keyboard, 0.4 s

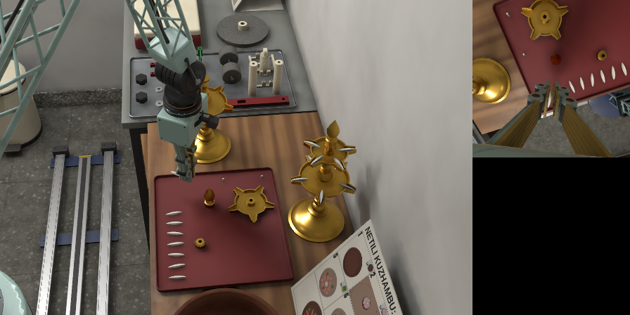R -108 1175 1027, 0 100 0, -36 0 -93, 6. Camera 1283, 1 74 68, 100 -2 0

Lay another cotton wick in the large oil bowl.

> d11 r45 w25 e16
